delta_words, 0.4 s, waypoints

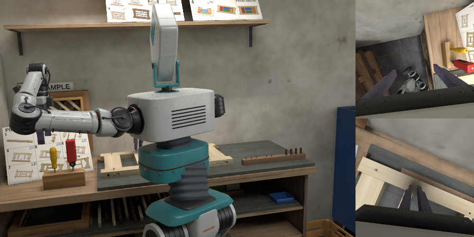R -251 544 1990, -10 98 18, 89 0 46, 18. L -540 314 1360, 0 100 0, -17 0 98, 128. Base. Camera 620, -1 19 98, 100 4 0

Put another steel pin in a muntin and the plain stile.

R right 146 up 19 near 43 tipnear 3 cw 3 tipright 1 L right 0 B500500500
